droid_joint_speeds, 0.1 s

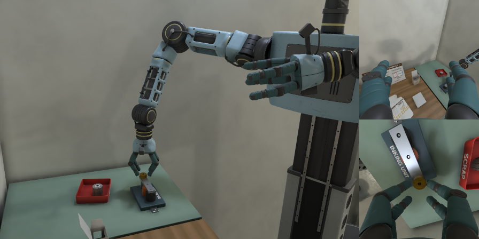R joints -49 109 -12 97 104 -27 53, 303 -509 79, 0 0 -100, 68 -73 0, 29, tips 18 -23 131, 19 23 131, -19 23 131, -19 -23 131. L joints 38 33 -33 138 -130 59 -72, 439 -23 512, 54 -81 -22, -83 -56 3, 112, tips 19 66 131, 19 -66 131, -19 -66 131, -19 66 131. Torso joints 844. Camera 1020 292 620, -72 -63 -30, -67 74 4

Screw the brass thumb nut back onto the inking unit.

[-0.23, -0.25, 0.50, -0.16, -0.21, -0.30, -2.25, 0.74, 0.000, 0.000, 0.000, 0.000, 0.000, 0.000, 0.000, 0.000, 0.000, 0.000, 0.000, 0.000, -0.01, 0.00, 0.00, 0.00, 0.00, 0.00, 0.00, 0.00, 0.000, 0.000, 0.000, 0.000, 0.000, 0.000, 0.000, 0.000, 0.000, 0.000, 0.000, 0.000, 0.002]
